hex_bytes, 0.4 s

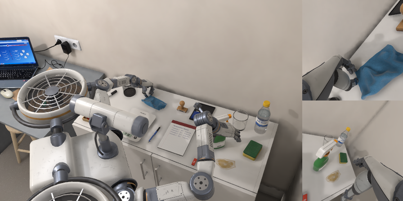R 214 1070 806, 0 100 0, 96 0 29, 96, tips 15 -12 123, 21 106 124, 4 106 125, -13 107 122, -28 104 102. L -144 1287 1362, 0 100 3, -73 2 -68, 18, tips 16 -31 124, 24 -63 125, 6 -63 125, -9 -40 66, -22 -39 59. Camera 1303, -7 70 71, 100 10 0

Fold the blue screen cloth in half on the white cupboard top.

8008008008008008000008008008008008008008008008008008008008008008007FD7D48088248087F7FFF8316907677E48C87BD7F28B47AE7FB8017C380D8007D4
